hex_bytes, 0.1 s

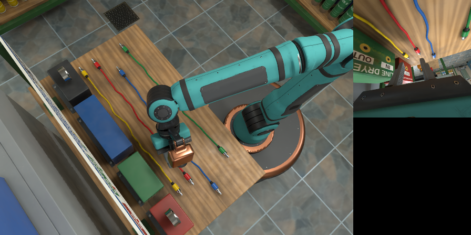R 73 902 163, 25 79 -55, 91 0 41, 41. Camera 990, 7 94 32, 100 -8 0

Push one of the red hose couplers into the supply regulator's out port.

80081A8937A07A5799A16
